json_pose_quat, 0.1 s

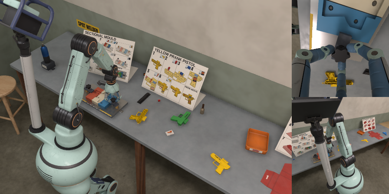R 367 51 74, 0 0 -100, 96 -28 0, 29, tips 0 -22 146, 22 10 146, -17 14 146. Base. Camera -675 -955 1444, 59 42 -68, 58 -82 0
{"arm": {"position": [0.367, 0.051, 0.074], "rotation": [0.002, 0.799, 0.602, 0.001], "gripper": 0.029, "thumb": [0.000, -0.022, 0.146], "index": [0.022, 0.010, 0.146], "middle": [-0.017, 0.014, 0.146]}, "base": [0.000, 0.000, 0.000]}

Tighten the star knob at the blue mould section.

{"arm": {"position": [0.367, 0.052, 0.074], "rotation": [0.002, 0.927, 0.375, 0.000], "gripper": 0.014, "thumb": [0.000, -0.008, 0.140], "index": [0.000, 0.004, 0.136], "middle": [-0.004, -0.003, 0.137]}}
